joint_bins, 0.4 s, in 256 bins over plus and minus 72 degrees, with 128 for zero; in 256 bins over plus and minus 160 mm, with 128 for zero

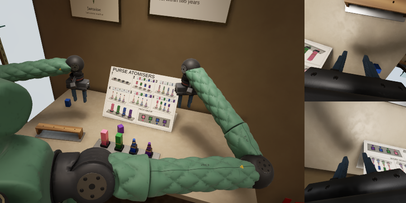R joints -25 82 46 114 91 -112 20, 529 -665 1032, 0 0 -100, 0 100 0, 40. L joints 93 18 -84 101 -86 96 -115, 695 -124 983, -1 0 -100, 32 95 0, 45. Torso joints 564. Base. Camera -342 -317 1638, 82 -17 -54, -16 -99 6

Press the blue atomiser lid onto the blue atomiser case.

128 128 128 128 128 128 128 93 128 134 126 116 127 127 113 105 125 128 128 128
